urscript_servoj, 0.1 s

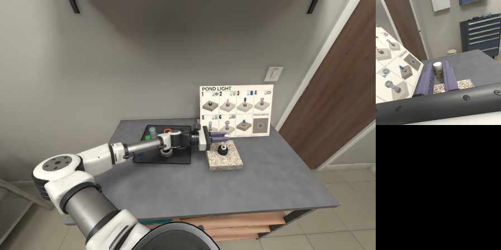R joints -52 92 106 120 -17 34 117, 617 -263 145, -15 -99 0, -99 15 1, 18. Torso joints 607. Base. Head -12 40. Camera 253 -18 558, 75 -16 -64, -21 -98 0
servoj([-0.9147, 1.6136, 1.8487, 2.0885, -0.3052, 0.5932, 2.0455])
rq_move(214)
set_torso([0.607])
set_base([0.000, 0.000, 0.0000])
set_head([-0.2081, 0.6994])

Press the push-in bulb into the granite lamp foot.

servoj([-0.9108, 1.5880, 1.8698, 2.0819, -0.2860, 0.5912, 2.0591])
rq_move(220)
set_base([0.000, 0.000, -0.0001])
set_head([-0.2053, 0.6991])
